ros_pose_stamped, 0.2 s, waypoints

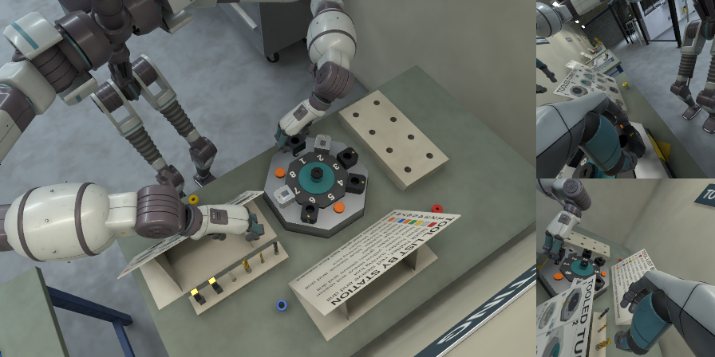R 716 -157 291, 1 0 -100, 64 77 1, 46, tips 21 25 153, 34 91 155, 9 91 155. L 572 208 142, 0 -1 -100, 23 97 -1, 44, tips 21 -25 153, 34 -89 155, 9 -90 155. Base. Camera 1031 -276 1164, -37 28 -89, 71 70 -7
right_pose: {position: {x: 0.7162, y: -0.1571, z: 0.2909}, orientation: {x: 0.342, y: 0.940, z: 0.002, w: 0.003}}
right_gripper: {position: 0.0459}
right_thumb: {thumb_x: 0.0208, thumb_y: 0.0249, thumb_z: 0.1530}
right_index: {index_x: 0.0340, index_y: 0.0911, index_z: 0.1550}
right_middle: {middle_x: 0.0094, middle_y: 0.0911, middle_z: 0.1547}
left_pose: {position: {x: 0.5721, y: 0.2077, z: 0.1425}, orientation: {x: 0.118, y: 0.993, z: -0.007, w: 0.002}}
left_gripper: {position: 0.0444}
left_thumb: {thumb_x: 0.0214, thumb_y: -0.0247, thumb_z: 0.1534}
left_index: {index_x: 0.0339, index_y: -0.0894, index_z: 0.1549}
left_middle: {middle_x: 0.0095, middle_y: -0.0895, middle_z: 0.1550}
base: {forward: 0.0000, left: 0.0000, turn_left: 0.000}

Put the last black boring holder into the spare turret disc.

right_pose: {position: {x: 0.7158, y: -0.1571, z: 0.2912}, orientation: {x: 0.342, y: 0.940, z: 0.002, w: 0.003}}
right_thumb: {thumb_x: 0.0210, thumb_y: 0.0245, thumb_z: 0.1533}
right_index: {index_x: 0.0339, index_y: 0.0916, index_z: 0.1552}
left_pose: {position: {x: 0.5721, y: 0.2077, z: 0.1395}, orientation: {x: 0.118, y: 0.993, z: -0.007, w: 0.002}}
left_gripper: {position: 0.0298}
left_thumb: {thumb_x: 0.0235, thumb_y: -0.0466, thumb_z: 0.1491}
left_index: {index_x: 0.0327, index_y: -0.0781, index_z: 0.1527}
left_middle: {middle_x: 0.0086, middle_y: -0.0787, middle_z: 0.1515}
base: {forward: 0.0001, left: 0.0000, turn_left: 0.000}
